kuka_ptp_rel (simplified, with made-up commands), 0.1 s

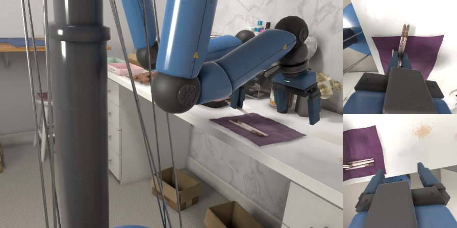R joints 2 -16 134 1 -95 -2, 398 -224 884, 38 0 -93, 0 -100 0, 94. L joints -22 9 98 0 -107 100, 455 64 815, 0 0 -100, 98 -21 0, 14. Torso joints 672. Base. Camera -302 -709 1126, 50 80 -32, 86 -51 6

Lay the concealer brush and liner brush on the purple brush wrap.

L: PTP_REL {A1 -1.87, A2 0.62, A3 -1.11, A4 -0.09, A5 0.42, A6 4.12}
L: GRIP(11.3)
